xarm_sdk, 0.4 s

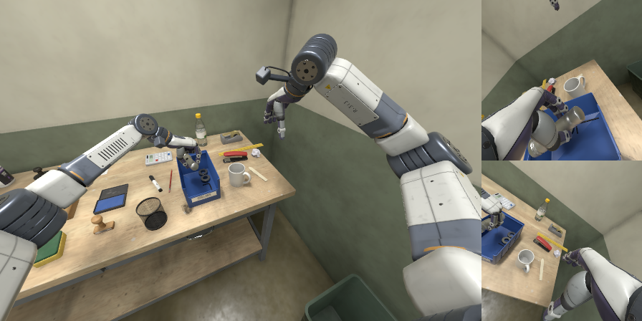R 575 -245 350, 0 0 -100, 100 0 0, 96, tips 15 -12 123, 21 106 124, 4 106 125, -13 107 122, -28 104 102. L 681 36 179, -4 -14 -99, -38 92 -11, 21, tips 12 -19 124, 27 -53 125, 7 -55 126, -10 -43 56, -22 -42 51. Camera 135 -21 580, 77 -20 -60, -25 -97 0
right.set_servo_cartesian([575.2, -244.7, 349.9, -180.0, -0.1, 90.0])
right.set_gripper_position(850)
right.move_thumb(14.9, -12.0, 123.1)
right.move_index(21.1, 105.6, 124.2)
right.move_middle(4.0, 106.3, 125.3)
right.move_ring(-12.5, 106.7, 121.6)
right.move_little(-28.1, 104.4, 102.2)
left.set_servo_cartesian([680.6, 36.1, 178.8, -173.5, -5.3, -158.0])
left.set_gripper_position(184)
left.move_thumb(11.7, -18.7, 124.1)
left.move_index(27.1, -53.5, 124.9)
left.move_middle(6.9, -55.5, 126.5)
left.move_ring(-9.8, -43.2, 55.6)
left.move_little(-22.0, -41.8, 50.9)

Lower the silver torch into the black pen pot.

right.set_servo_cartesian([574.9, -244.5, 350.1, -180.0, 0.0, 90.1])
left.set_servo_cartesian([673.6, 34.0, 219.4, -164.0, -17.3, -148.5])
left.set_gripper_position(51)
left.move_thumb(21.4, -61.5, 108.0)
left.move_index(20.3, -37.7, 116.6)
left.move_middle(3.6, -30.9, 110.6)
left.move_ring(-9.9, -43.5, 55.4)
left.move_little(-21.4, -41.0, 51.5)
